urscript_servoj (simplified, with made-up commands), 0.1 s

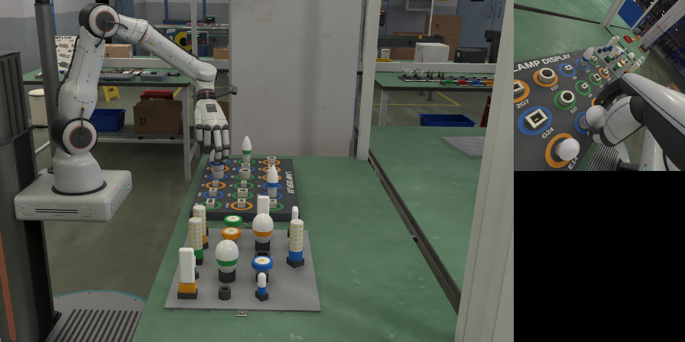R joints -38 11 113 -62 88 99, 491 172 103, -1 0 -100, 32 -95 0, 59, tips 21 26 177, 34 107 178, 9 107 178, -14 57 90, -31 56 81. Torso joints 418. Base. Camera 678 -1632 662, -3 95 -32, 100 3 1
servoj([-0.6642, 0.1975, 1.9637, -1.0739, 1.5380, 1.7251])
rq_move(145)
set_thumb([0.021, 0.026, 0.177])
set_index([0.034, 0.107, 0.178])
set_middle([0.009, 0.107, 0.178])
set_ring([-0.014, 0.057, 0.090])
set_little([-0.031, 0.056, 0.081])
set_torso([0.418])
set_base([0.000, 0.000, 0.0000])

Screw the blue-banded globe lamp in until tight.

servoj([-0.6615, 0.0396, 2.1551, -1.1028, 1.2012, 1.5687])
set_thumb([0.021, 0.027, 0.177])
set_ring([-0.014, 0.057, 0.093])
set_little([-0.030, 0.056, 0.082])
set_base([0.000, 0.000, 0.0003])
